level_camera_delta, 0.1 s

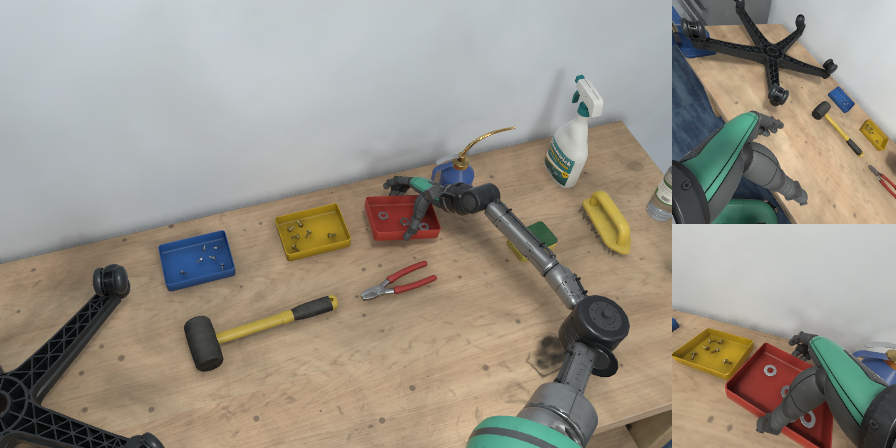R 158 1219 946, -53 84 -10, -30 -7 95, 96, tips 20 -17 120, 21 120 115, 2 104 124, -14 101 119, -28 116 93. L -122 1047 294, 38 59 71, 91 -36 -19, 96, tips 15 12 123, 21 -106 124, 4 -106 125, -13 -107 122, -28 -104 102. Camera 1294, 1 80 60, 100 -2 0

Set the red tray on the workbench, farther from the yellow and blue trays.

R515479456500496500500t499506502i500501501m500497500r501494501l500501499 L500499499500500500500
